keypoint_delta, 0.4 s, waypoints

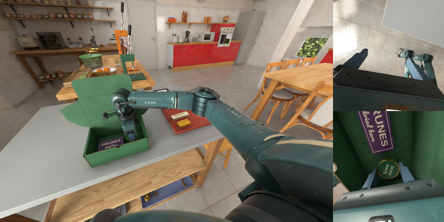R -165 414 361, 0 100 0, -37 0 93, 54. L -577 260 -6, 0 100 0, 90 0 43, 110. Base. Head -26 36. Camera 447, 0 59 81, 100 0 0

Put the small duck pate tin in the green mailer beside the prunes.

R500514500497501506502501495 L500500500 B500500500 E500500
